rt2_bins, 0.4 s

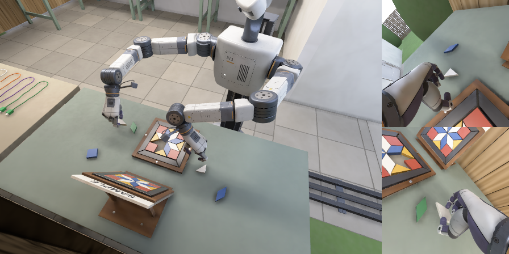R 629 -372 48, 0 0 -100, 87 50 0, 14, tips 18 26 107, 17 66 108, 7 44 65, -10 41 58, -21 40 52. L 591 37 41, 4 1 -100, 0 -100 -1, 23, tips 16 -21 106, 17 -73 108, 7 -43 74, -10 -41 65, -21 -39 59. Base. Camera 972 234 786, -54 -31 -78, -53 85 3

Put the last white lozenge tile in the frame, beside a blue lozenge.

0 125 208 128 128 129 234 255 128 128 128 128 128 128 128 129 127 127 129 128 128 128 128 151 184 128 128 131 84 195 128 128 128 128 128 128 128 128 128 128 128 128 128 128 128 128 128 128
